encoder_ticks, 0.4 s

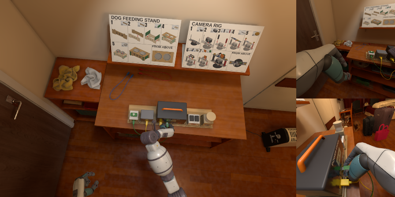R joints 85 0 -10 68 -42 -108 130, 963 -307 812, 59 -29 -76, -55 -82 -11, 1, tips 14 43 151, 24 74 155, 9 56 79. L joints 104 67 -54 122 61 -64 76, 752 232 1016, 23 -47 -86, -97 -21 -14, 14, tips 21 -34 153, 23 -82 155, 8 -54 93. Torso joints 291. Base. Camera 677 -56 2181, 36 -12 -93, -31 -95 1
3012,2051,1931,2827,1569,821,3527,1,14,43,151,24,74,155,9,56,79,3237,2809,1433,3434,2742,1320,2907,14,21,-34,153,23,-82,155,8,-54,93,291,0,0,2048

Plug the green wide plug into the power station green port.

3042,2043,1937,2775,1565,799,3528,0,23,59,146,27,54,149,9,55,80,3236,2808,1433,3432,2742,1320,2907,14,21,-34,153,23,-83,155,8,-54,92,291,0,0,2048
